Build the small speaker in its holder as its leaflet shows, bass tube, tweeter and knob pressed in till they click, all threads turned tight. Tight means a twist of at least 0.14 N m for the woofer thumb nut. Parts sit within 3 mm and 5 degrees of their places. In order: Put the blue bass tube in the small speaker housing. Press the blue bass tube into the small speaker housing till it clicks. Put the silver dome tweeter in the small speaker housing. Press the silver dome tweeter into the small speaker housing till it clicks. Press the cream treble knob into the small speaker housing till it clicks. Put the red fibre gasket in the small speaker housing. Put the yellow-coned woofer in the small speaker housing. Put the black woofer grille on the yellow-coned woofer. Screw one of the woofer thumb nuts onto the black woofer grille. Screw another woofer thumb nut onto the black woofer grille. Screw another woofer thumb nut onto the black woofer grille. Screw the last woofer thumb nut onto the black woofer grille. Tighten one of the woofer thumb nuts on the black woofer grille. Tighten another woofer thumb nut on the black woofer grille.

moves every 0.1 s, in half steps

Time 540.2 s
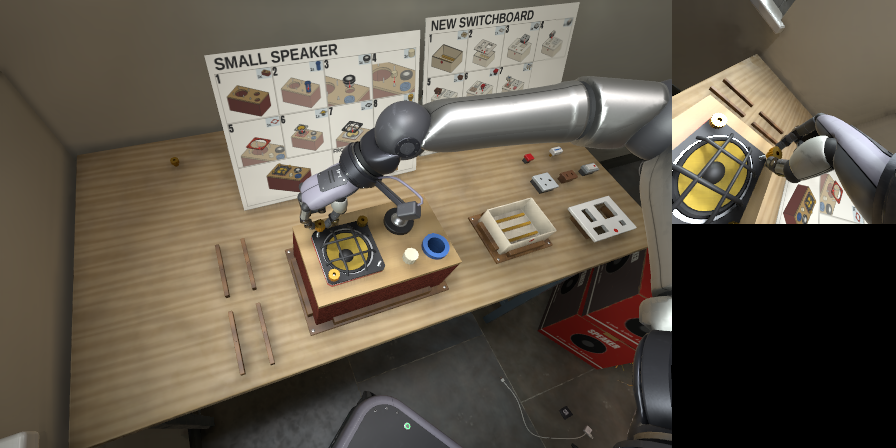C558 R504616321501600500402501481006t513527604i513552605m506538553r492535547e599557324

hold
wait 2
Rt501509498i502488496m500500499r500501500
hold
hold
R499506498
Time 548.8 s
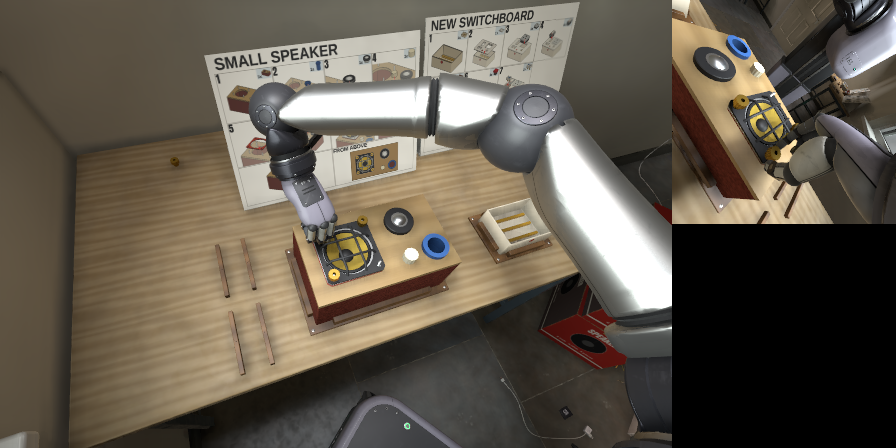C558 R504621321500600499555499416012t513522604i513556605m505537562r492534555e556560319

hold
Rt500504500i500496500
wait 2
Rt500502500i500496499
Rt501508498i501491497m500500498r500500498
Rm500500497
R501498497503510501500t501506498i501494498r500500498
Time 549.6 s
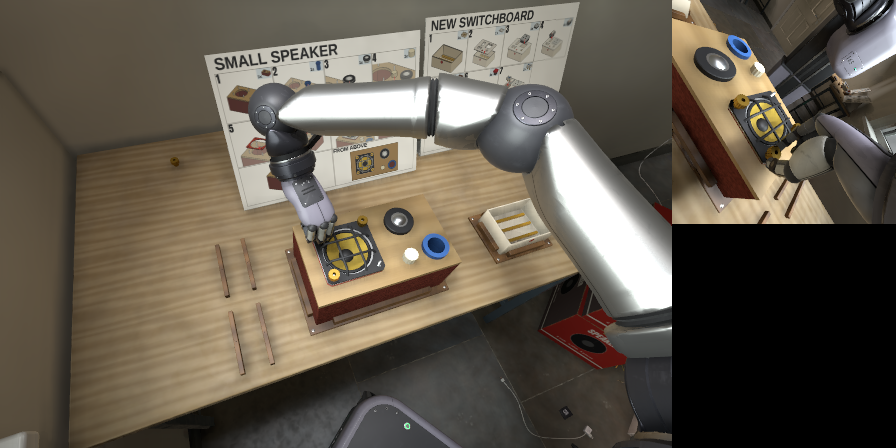C558 R504621321500600499555499416006t512526604i513552605m505537561r492534554e556560319

R501498497503546501500t501507498i501493498m500500497r500500498
R502498499502584499500r500500498
R502498499500612500500m500500497r500500498e585500529
R502498499498626501500t502509498i502491498r500500498
R501496497498630501500t502510497i502489497m500500497r500500498
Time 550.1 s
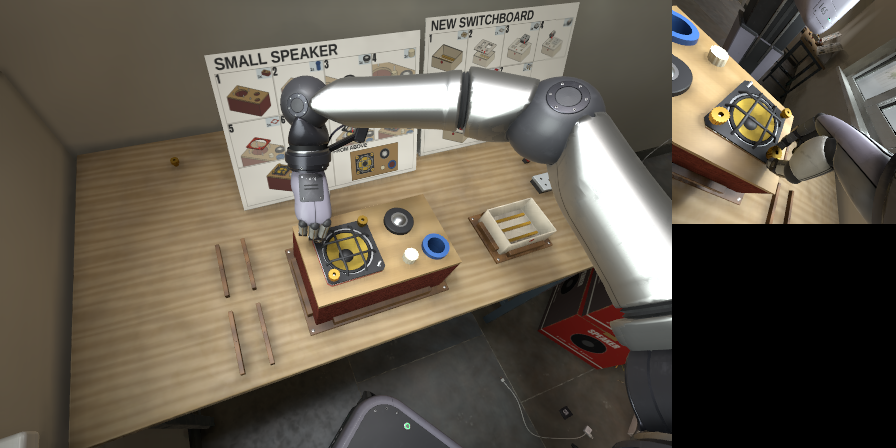C558 R504621321500600501504501400006t512526604i513552605m505537557r492534551e567559324

R501496497498622501500t503512497i502487496r500500498
R501498496498586501500t503514496i502486495m500500498r500501498
R501498496498548501500t503515495i502485494m500500498r500501498
Rt504515495m500501498
Rt504513496i501488496r500501499
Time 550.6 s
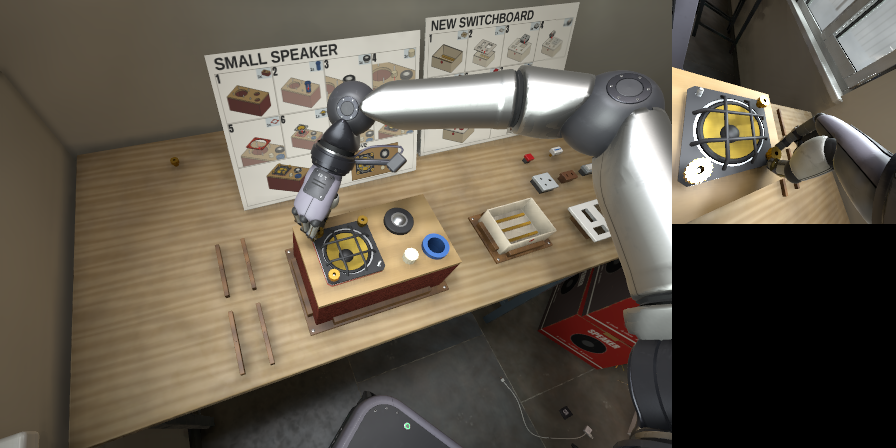C558 R504621321500600500450500414005t511526604i514551605m506537553r492535548e581558325

Rt504509498i501493498
Rt503507498i500496499
R501498497500526500500t503506498m500500501
R501498497500566500500i500496499r500500501
R501498497500598500500m500499502e575492496
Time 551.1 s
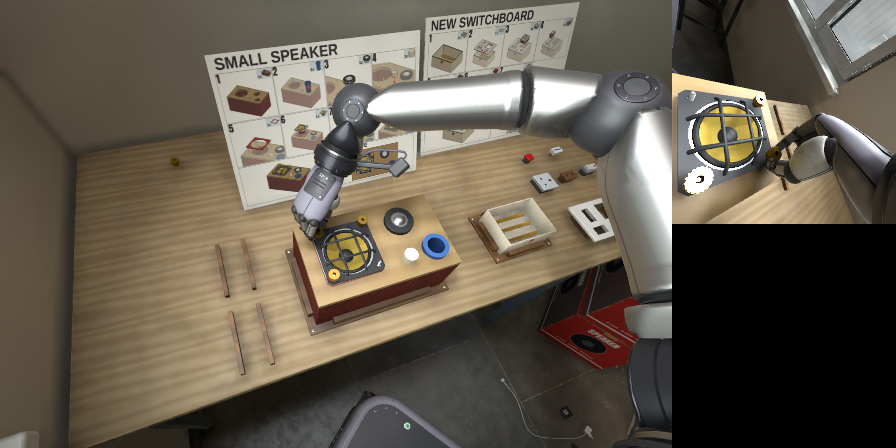C558 R504621322501600500438500421007t512526604i513552605m506538553r492536547e585557326

R501498497501614502500t503507498i501495498
R501498496501612502500t502509498i501492498m499500500
R498496494499598504500t503510498i502490497m500501499r500500499e530444483
R497498492499584503500t503511497i502488496e492406473
R498498494501576502500t503514495i502487495e449366455
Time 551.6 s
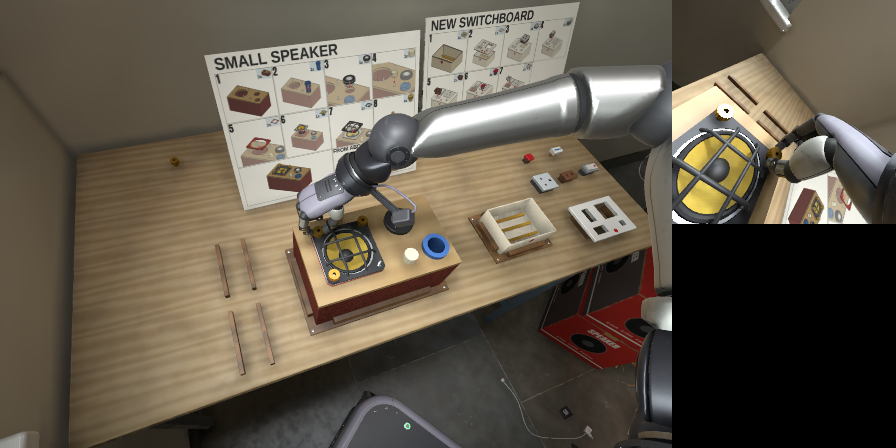C558 R504621321500600500401500483006t512526604i513551605m505538553r492536547e594549323

R501498496500566500500t504517494i502487495m500500499
R503496497500558500500t504518494e433386444
R503496497500550500500
R501496497500546500500
R499496498501546502500
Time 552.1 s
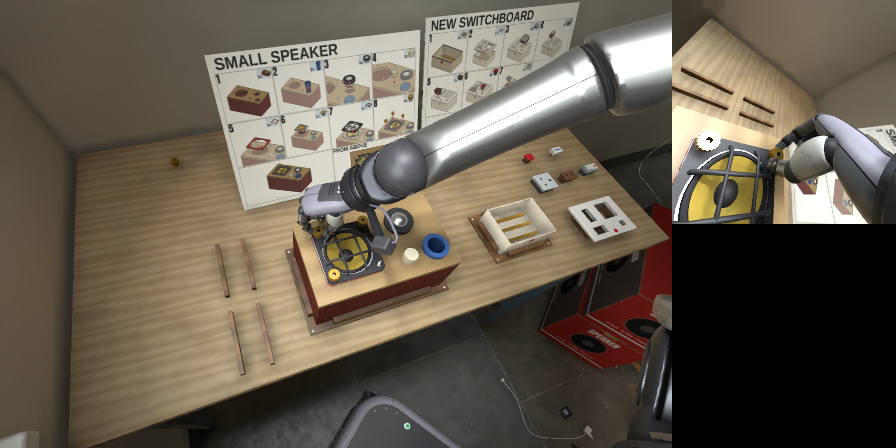C558 R504621321500600499403500524005t511527604i513551605m505538553r492536547e585531316

R499496498503550501500
R499496498502572499500
R499496498502598499500
R499496498502618499500t505515495i502485495
R499496496503628501500
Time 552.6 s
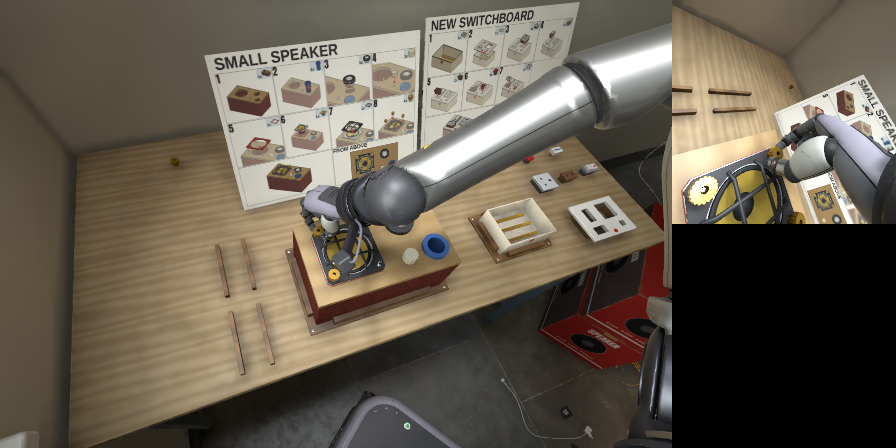C558 R504621321500600499430501571005t512528604i513552605m505538553r492536547e582535318

R499496496504632501500
R497496497504632499500
R497498497504632499500
R496498495502632499500t502514495i502486495e402514472
R498498494502630499500t502513495i502487495
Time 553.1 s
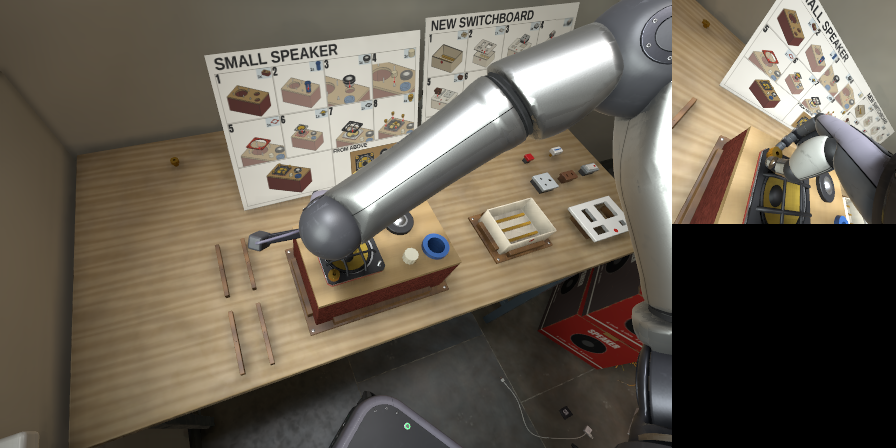C558 R504621321499600500515500599005t513527604i513551605m505538552r492536547e561534313

R498498494501624497500t503512496i502488496
R498496494501590497500i502489496e448526487
Rt503515495i502487495
R498496494499520498500t503516495i502486495
hold
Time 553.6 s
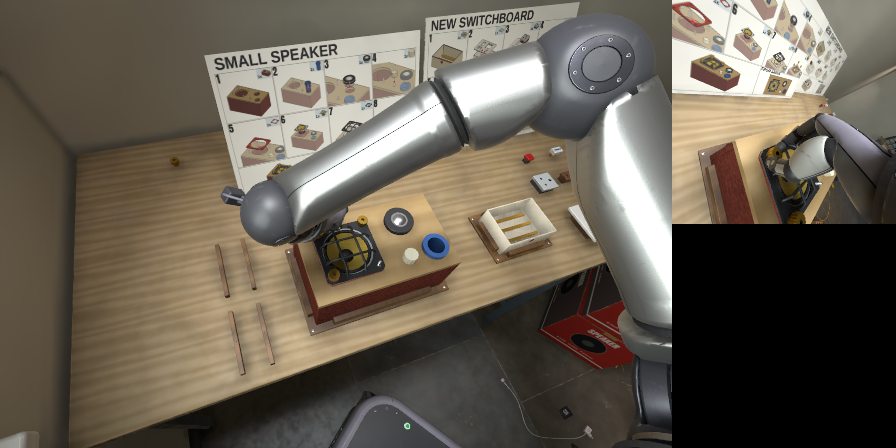C558 R504621321500600501566500575005t513527604i513552605m505538552r492536547e552538310

Rt502513496i502487496
R499498496t502507498i501492498r500501499
R499498496500476500500t501503499i501496499
R499498498500434500500t500499500i500499500r500499500
R499498498500394500500t500498500i500501500r500499501e559474517
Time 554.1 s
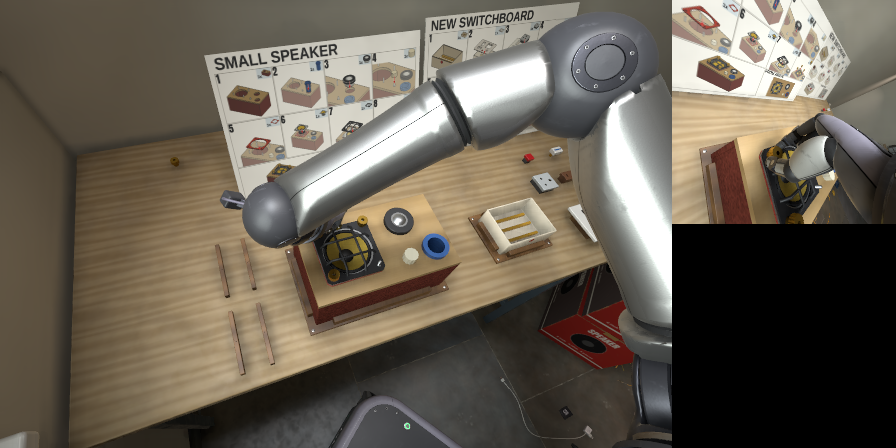C558 R504621321500600500557500582007t514527604i513554606m505538552r492536546e553537310

R499498498500370500500t500497500i500502500
R501498497500360500500i500502499
R501498497500358500500e612492532
R501498496500358500500
R501498496500358500500
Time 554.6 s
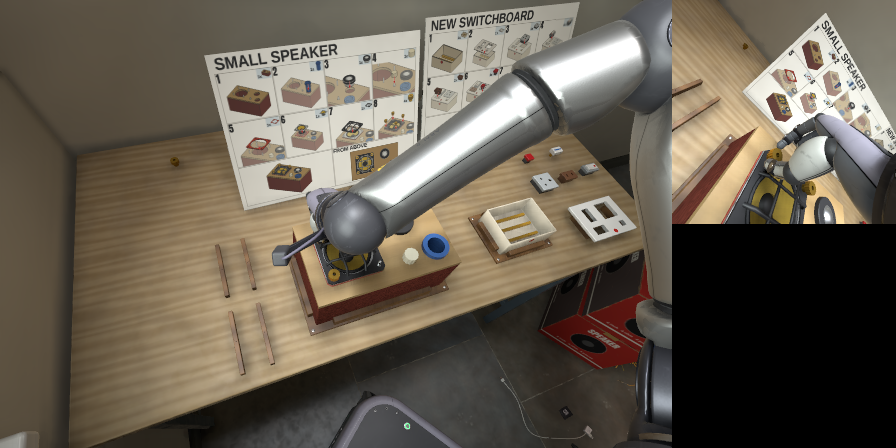C558 R504621322500600500465500594011t514523604i513556605m505538552r492535547e572534316

R501498496501360502500
R501498496501366502500
R501500496501378502500m500499502r500500501
R499498498501404502500t499499500m500499505r500499504e501462478
R496494499501428504500r500499504e487466481
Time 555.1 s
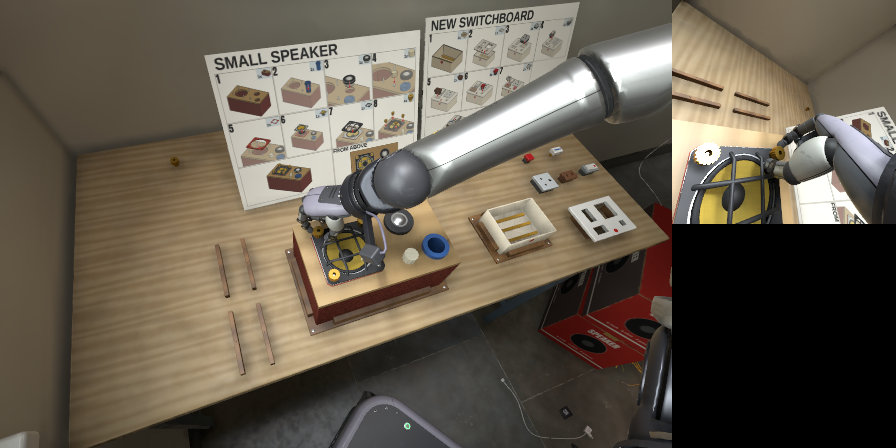C558 R505622321501600500405501531011t514524604i513556605m505537555r492535549e586533317

R494494502501446504500m500500502r500499504
R496496501501452504500m500500502r500499503
R498498501501454502500r500499503
R500498500500450500500m500500502
R501498497500434500500m500500502
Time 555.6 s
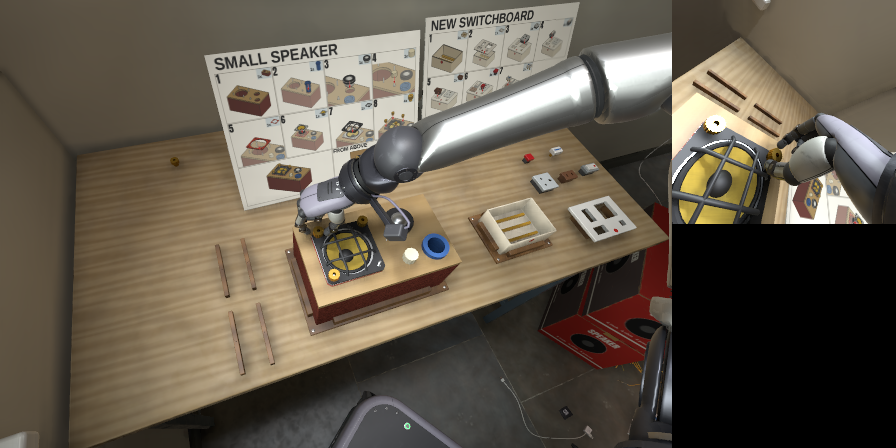C558 R504621321500600500400500495011t513523604i513556605m506536558r492533554e591541321

R501498497500416500500
R501498497500398500500m500500502
R500498500498380501500
R499496496499368503500t500499500m500500502r500500501
R496496495497360503500
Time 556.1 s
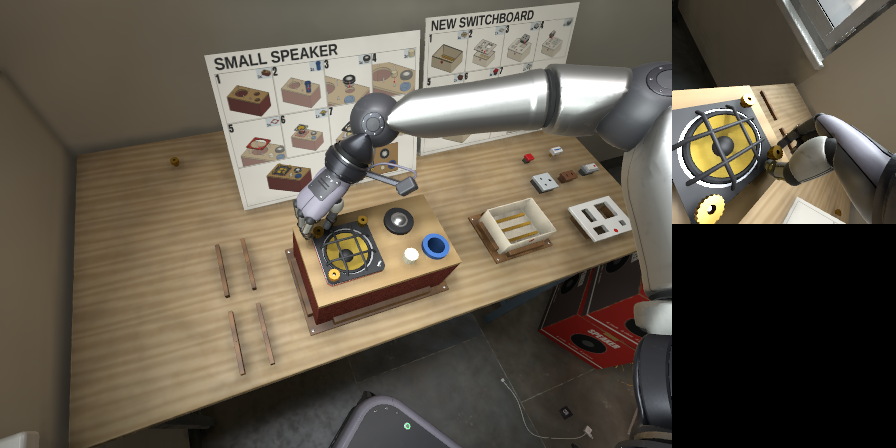C558 R504622322501600501428501431011t513523604i513556605m506536561r492533555e587554325

R495496493497356503500m500500502
R498498494498356501500
R500498494498356501500e379520478
R500498494500356500500
R501498496500374500500
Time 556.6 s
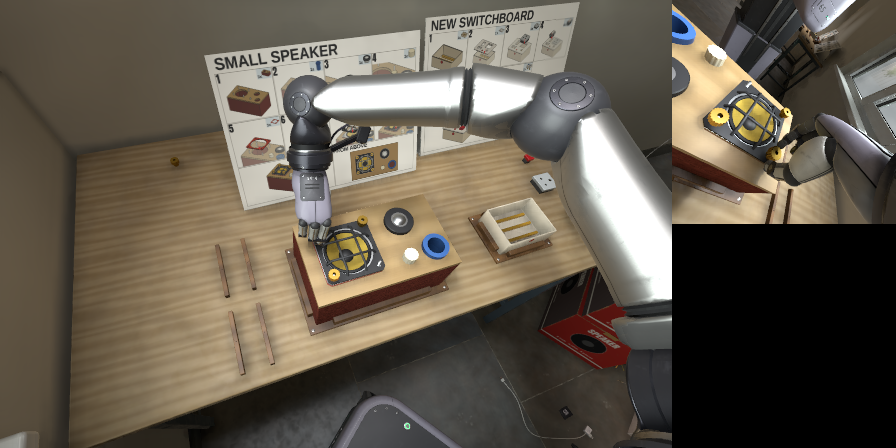C558 R504621321499600500520500402012t513522604i513556605m506536562r492533555e563558322

R501498496499416498500
R501498497501456497500
hold
R502498499
hold
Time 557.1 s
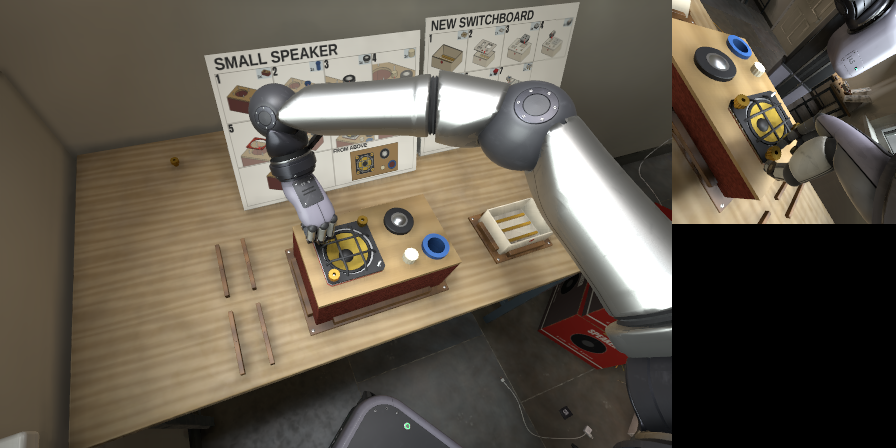C558 R504621321500600499555499416012t513522604i513556605m506536563r492533555e556558319

hold
Rt500502500
Rt500504500i500497500
hold
Rt500503500
Rt500501500
Rt500507498i501494498m500500498r500501499
Rt500508498i501492498m500500497r500500497
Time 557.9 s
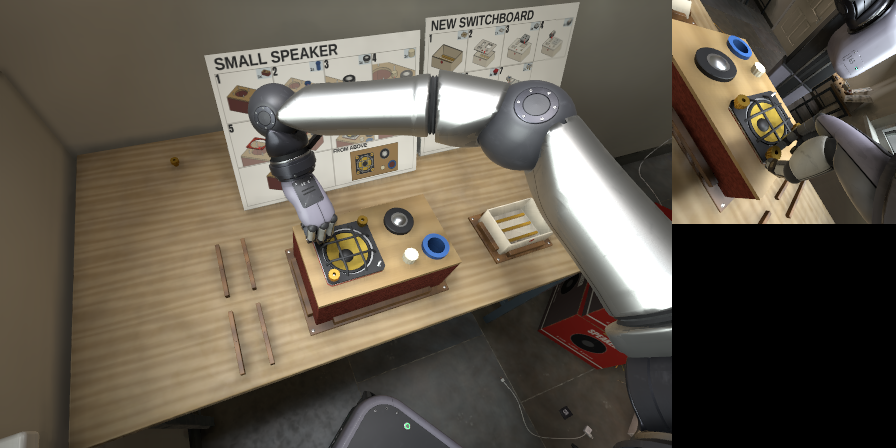C558 R504621321501600500555500416007t513526604i513553605m506536562r492534555e555558319

Rt501506499i501495499e497492497
Rt501506499i501495499m500500497r500500498e490476491
Rt501507498i501494498m500500497r500500498e481462483
Ri501493498r500500498e479456478
R501498497t501508498m500500497r500500498e476456475
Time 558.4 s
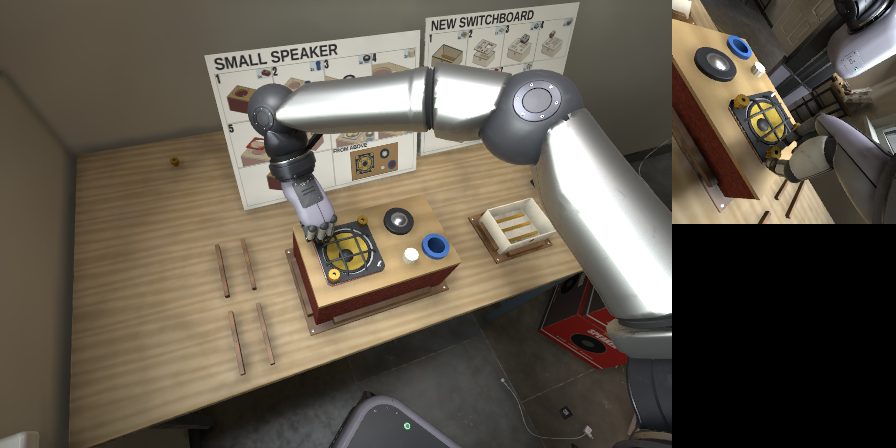C558 R504621321501600500555499416005t513527604i513552604m506536557r492534551e553553317

Ri501493498r500500498e473460474
Rm500500497r500500498e472460470
R501498497500502500500t501509497i501492498r500501498e469464469
R501498497501532502500m500501498e492468484
R501498497501576502500t501510497i501492498r500501499
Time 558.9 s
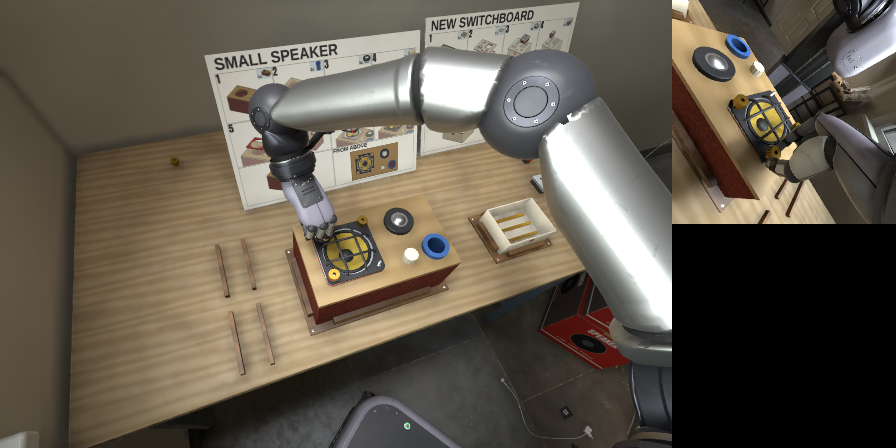C558 R503621321500600500552499414005t512527604i513552605m506537554r492534548e548546311

R502498499500614500500t502510497r500501499
R502498499500634500500t503511497i502491497
R502498499498640501500t503512496i502489496r500501499
R501498497498642501500t504514496i502487496e593448511
R501498497498644501500t504516495i502486495
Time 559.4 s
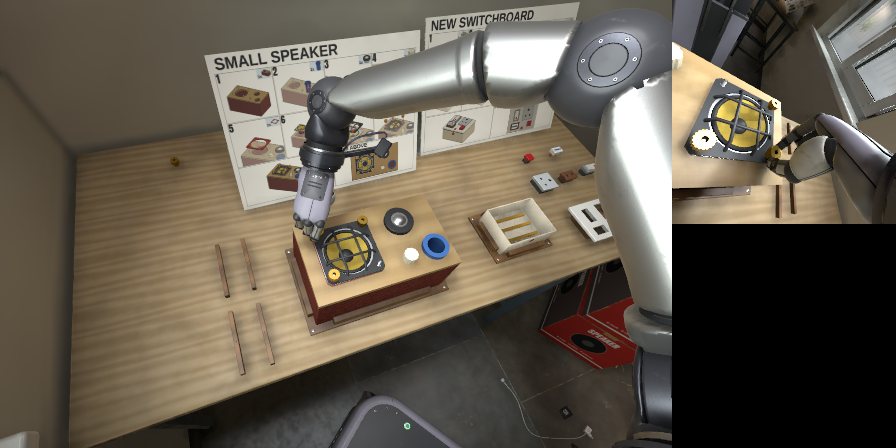C558 R503621322500600500467500406005t512527604i513551605m506537553r492536547e563538316

R502498495498644501500
R502498495498644501500
R502498493500642500500
R502498493500642500500
R502498493500642500500
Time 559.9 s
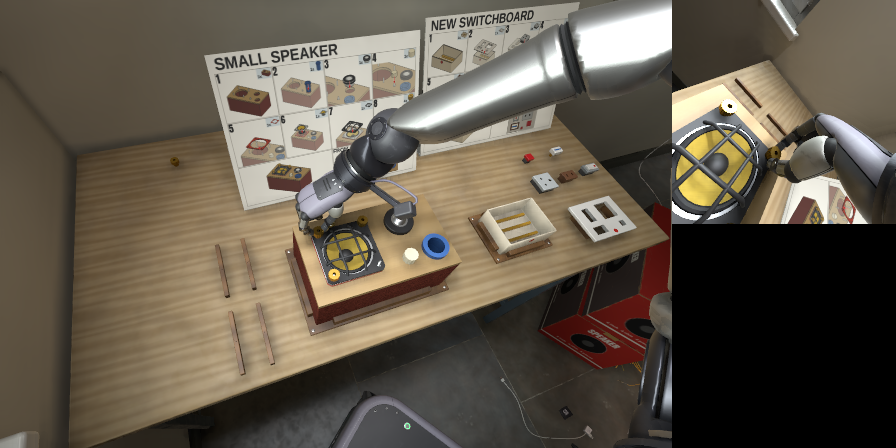C558 R504621322500600500402500478005t511526604i513550604m506537553r492536547e575526311

R502498493500644500500
R500498494500644500500t507517494i502488495e448458446
R500498494502642499500
R500498494502642499500e406472428
R499498492502642499500
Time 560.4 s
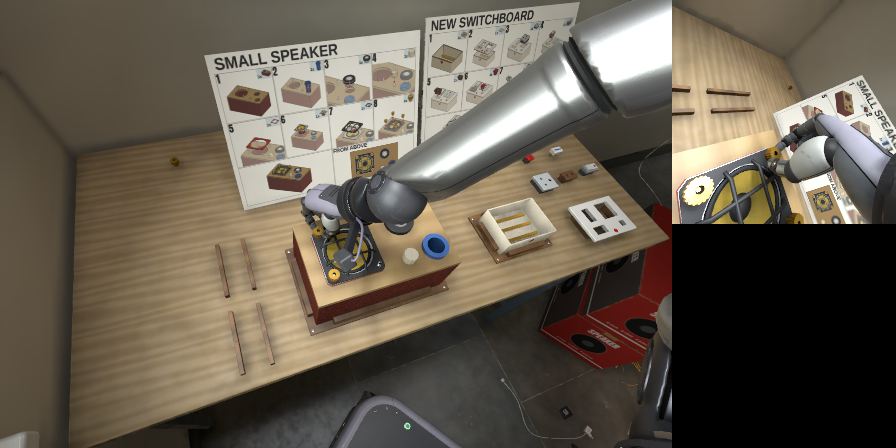C558 R504621322500600499430500572005t511527604i513550604m506537553r492536547e565517300

R495498493502642499500
R495498493502642499500e410516452
R495498491500642500500
R493500492500642500500t506517494i501489496
R493500492500640500500
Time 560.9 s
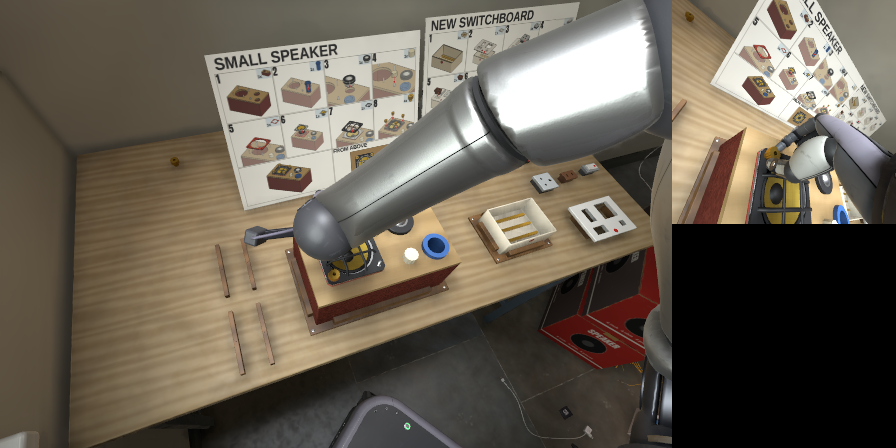C558 R505621322500600501524499597005t512526604i513550604m506537553r492536547e547520291

R493500492499610498500
R493498494497566499500
hold
hold
hold
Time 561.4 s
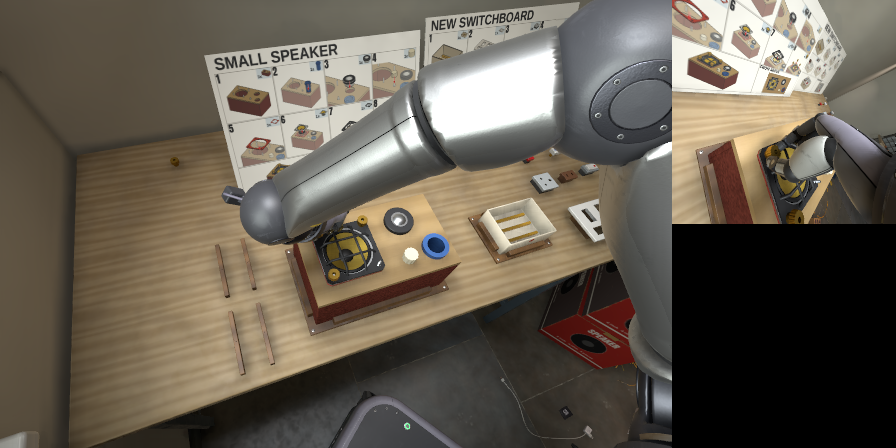C558 R505621321501600500567500574005t514527604i513551605m506537553r492536547e542526292

hold
R494498500501454502500t502510497i501491497
R494498500501410502500t500502499i500498499e529462487
R494498500501374502500t500499500i500501500
R494498500501360502500t500498500i500502500
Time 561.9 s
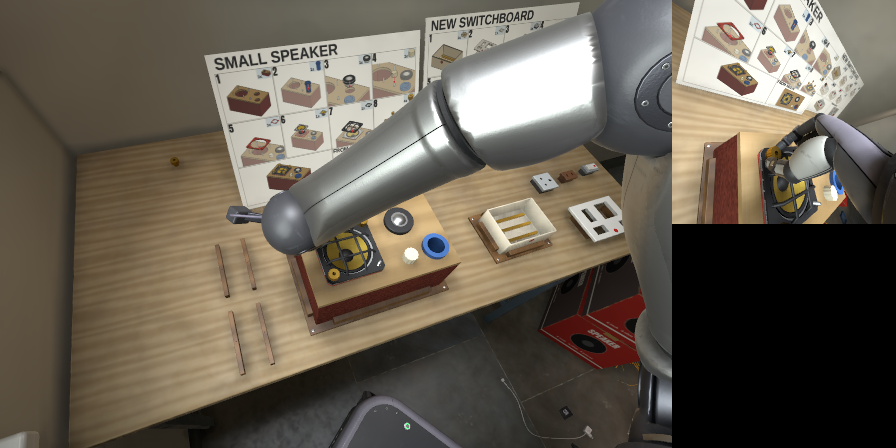C558 R504621322500600501535499594007t513525604i513553605m506537553r492536547e546522291

R497500497500356500500i500502500
R500500494500356500500
R501500491499356498500i500501500e591488550
R502500493499356498500i500499500
R500500494500356500500i500499500
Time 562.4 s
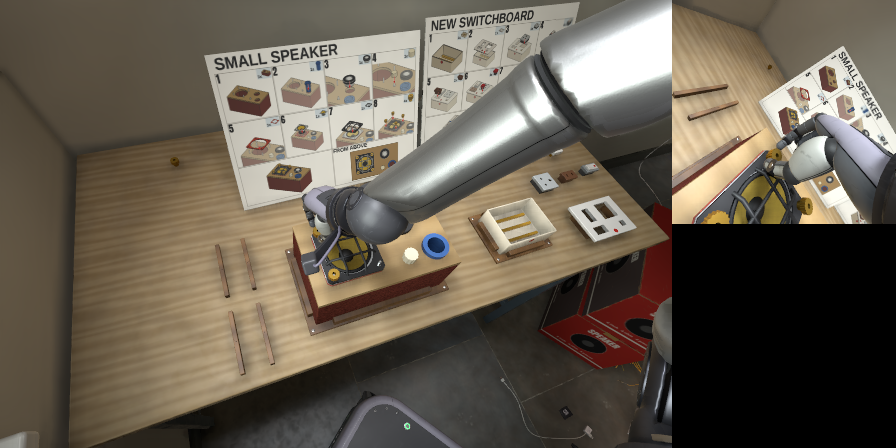C558 R504621322500600500440500580010t514524604i513554605m506537553r492536547e561516297

R501500496500356500500
R501498496500356500500
R501500497500356500500
R502500499500356500500e528556554
R503500501500356500500t500501499
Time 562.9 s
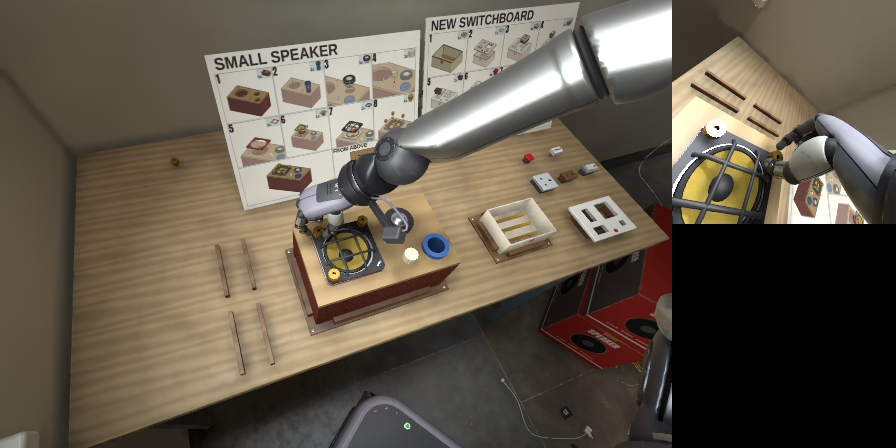C558 R504621321500600500400500491010t514524604i513554605m506537553r492536547e576524310

R501498502501356502500
R499498503501356502500t499502499
R499498503500356500500e431564521
R498498501500356500500
R499498498500356500500
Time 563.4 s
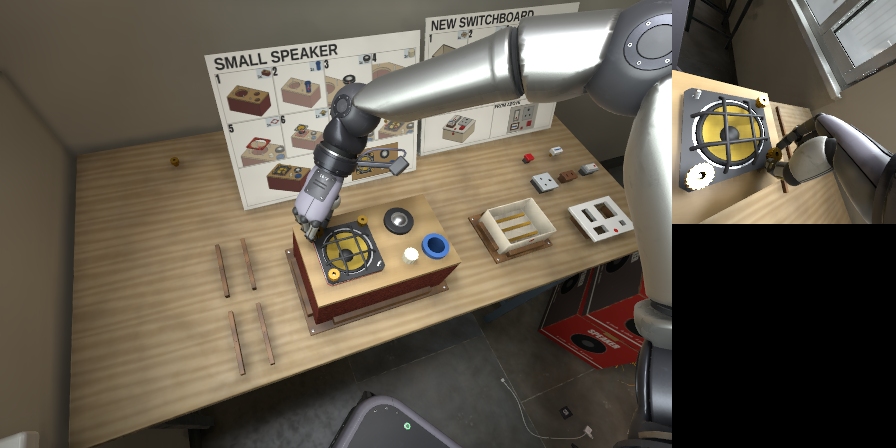C558 R504621321500600501456500410009t514524603i513554605m506537553r492536547e566537316

R499498496498358501500
R499498496497358499500
R498498494499366498500
R498498494499402498500t500501500
Rt500500501
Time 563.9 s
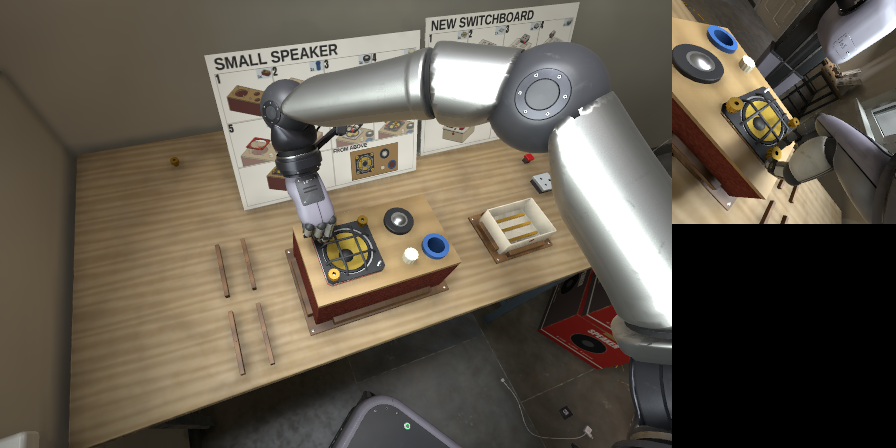C558 R504621321500600500547500412009t513525603i513554605m506537553r492536547e549545312

hold
R501498497500494500500
hold
hold
hold
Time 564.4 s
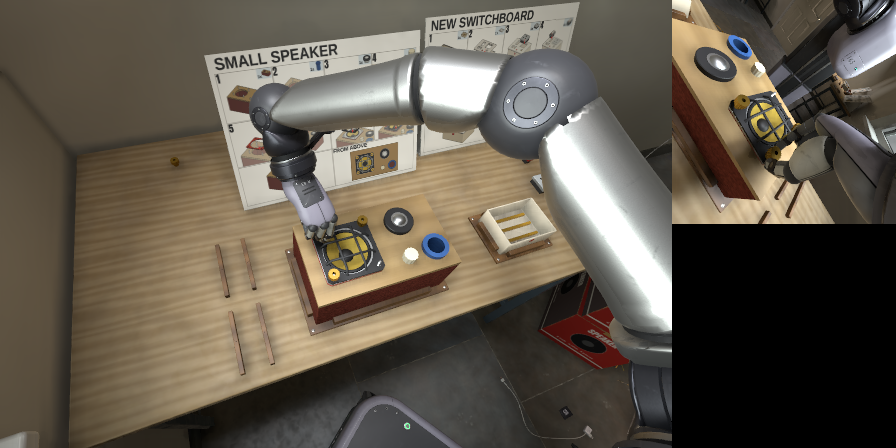C558 R504621321500600499555499416009t513524604i513554605m506537553r492536547e548546311

Rt499502500m499499509r500498508
Rt500508498i501493498m499499508r500498507
Rt501515495i502487496m500500503r500499503
Rt501513496m500500497r500500498
R501498496500524500500t501513496m500500497
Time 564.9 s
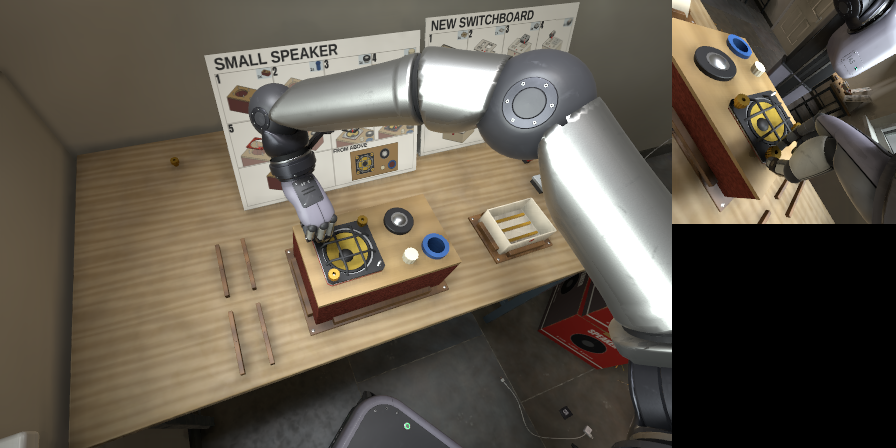C558 R503621321500600499554499416005t513527604i513552604m505536558r492534551e548546311

R501498497500566500500m500500497r500500498
R501498497500606500500r500500498
R502498499500630500500t502513496m500500497r500500498e580464526
R502498499500640500500t503515495i502488496r500501498
R503498497500644500500t504515495m500501498
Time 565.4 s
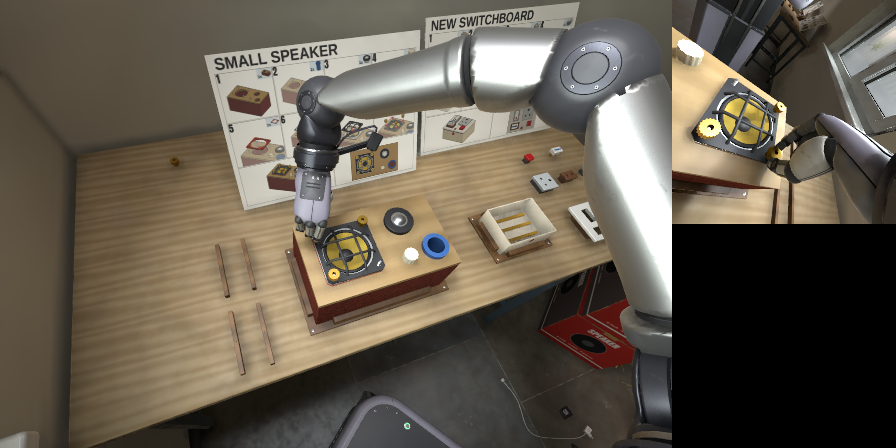C558 R503622322500600500481500402004t511527604i513551604m505536554r492535548e559541315

R503498497498644501500i502487496r500501499
R502498495498644501500t505516495r500501499
R502498495498644501500
R502498495498644501500
R502498493500644500500
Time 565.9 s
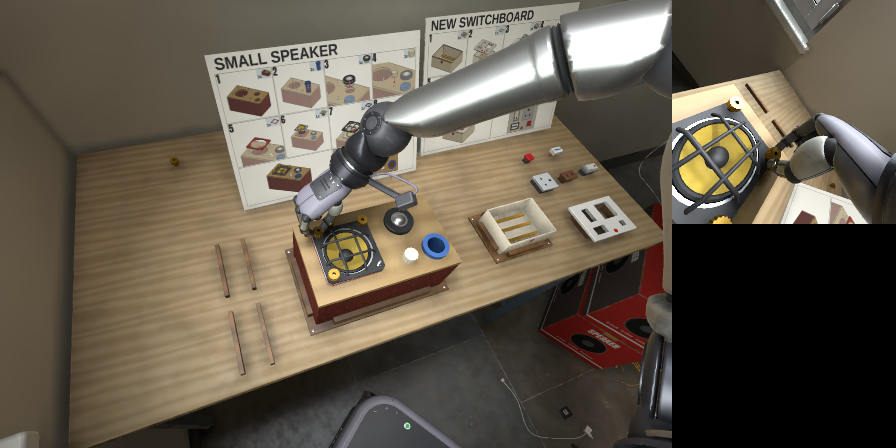C558 R503622322500600500406500465005t510526604i514550604m505537553r492536547e575530314

R502498493500644500500
R502498493500644500500t507517494i501490496
R502498493500644500500e443448438
R502498493502644499500t509516495
R502498493502642499500t510517494
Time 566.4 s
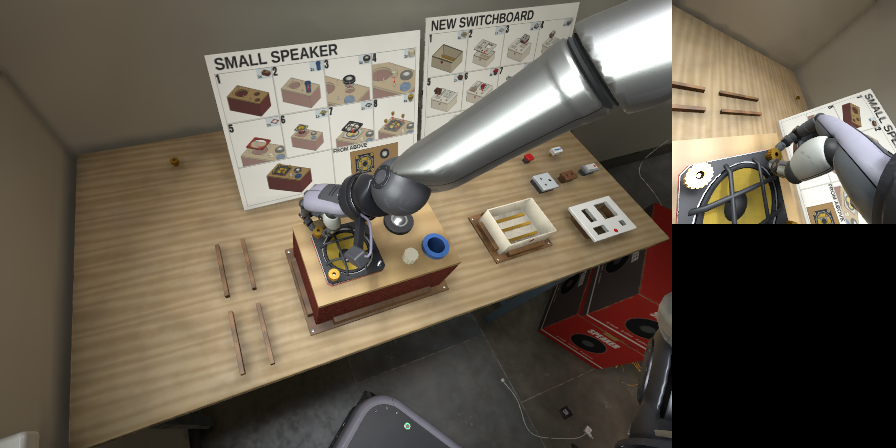C558 R504621322499600499421500561005t510526604i513550604m505537553r492536547e569518302

R500498494503642497500e385476401
R498498494502642499500
R496498495502644499500
R495500493502644499500
R495500493499644498500
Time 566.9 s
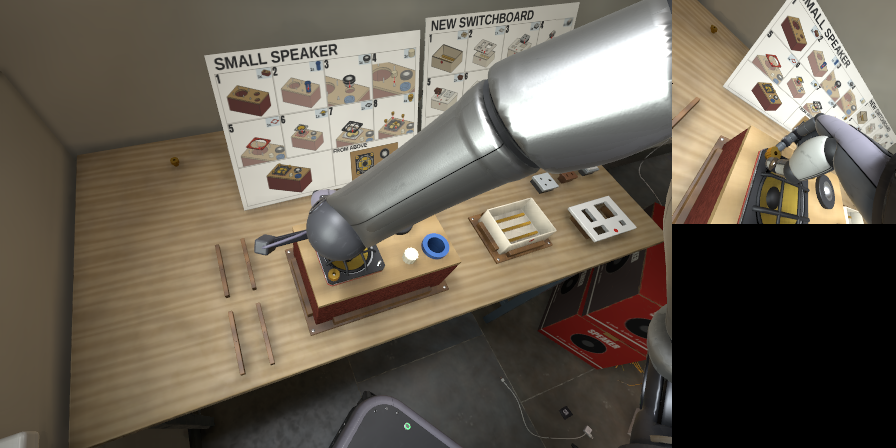C558 R505621322499600501510499600005t513526604i513551604m505537553r492536547e549517287

R493500494497642499500
R493500494497618499500
R493500494499574498500
R494498496500536500500
R495498498500512500500t504515495i502487495
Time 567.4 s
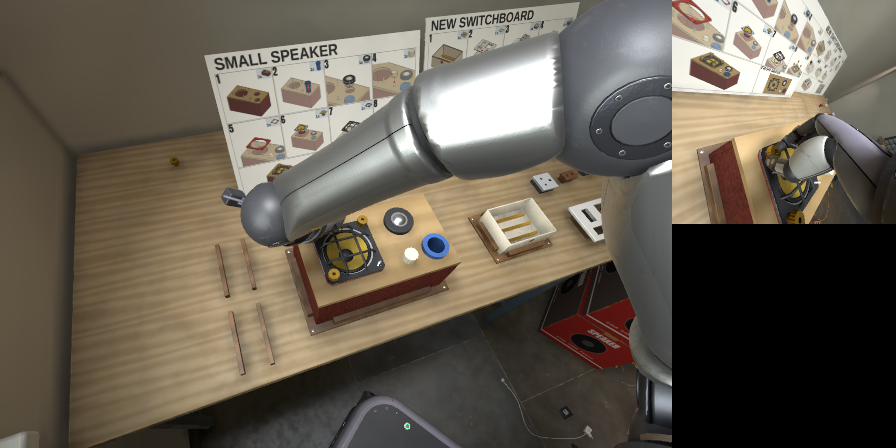C558 R505622321501600500566499575004t515528604i513552605m505537553r492536547e541525289

hold
hold
R499500498500500500500
hold
hold
hold
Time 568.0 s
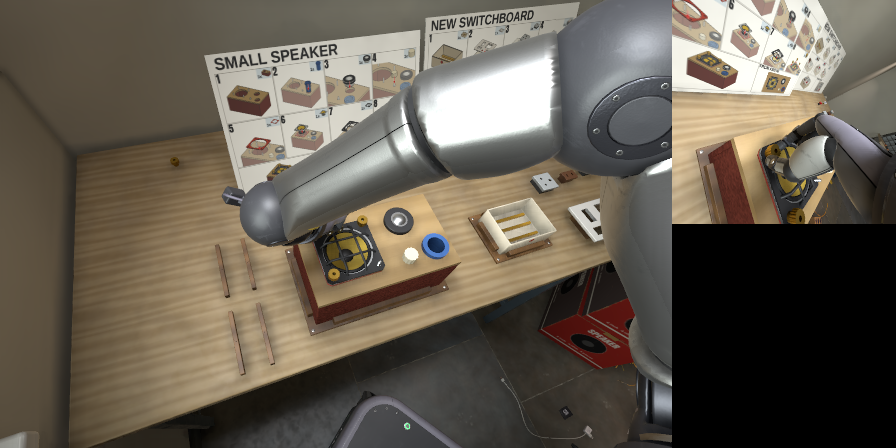C558 R505622321501600500567500574004t515528604i513552604m505537553r492536547e541525289

R499498498
hold
Rt501514495i502486495
hold
Rt501513496i502487496
R498498501500472500500t501506498i501494498
